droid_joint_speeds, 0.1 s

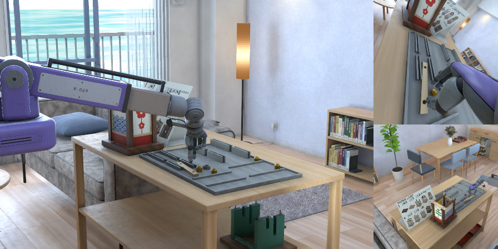R joints 14 76 124 37 -65 -79, 675 -40 851, -1 0 -100, 61 79 0, 28, tips 15 23 122, 24 67 123, 6 67 123, -9 31 77, -19 32 70. Torso joints 696. Base. Camera -415 -1712 1399, 53 82 -21, 84 -54 -1

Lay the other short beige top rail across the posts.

[-0.09, -0.01, -0.064, -0.20, 0.43, 0.74, 0.71, 0.000, 0.016, -0.003, 0.000, 0.000, 0.000, 0.000, 0.000, 0.000, 0.000, 0.000, -0.013, 0.001, -0.001, -0.010, 0.000, 0.000, 0.000, 0.00]
